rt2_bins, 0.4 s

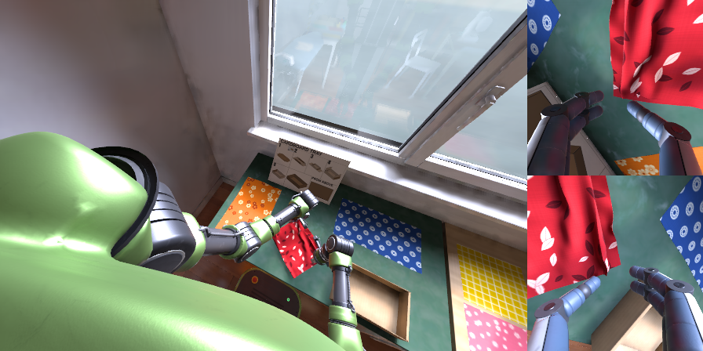R 372 -158 73, 27 -21 -94, 71 -62 34, 40, tips 0 -29 145, 12 28 146, -12 28 146. L 502 14 73, 27 -20 -94, -71 62 -34, 32, tips 0 25 146, 12 -24 147, -12 -24 146. Base. Camera 97 31 1010, 50 25 -83, 45 -89 0

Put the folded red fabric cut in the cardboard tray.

0 130 127 129 129 128 141 174 128 128 128 128 128 128 128 128 128 119 134 129 129 129 141 189 128 128 128 128 128 128 128 128 128 128 128 128
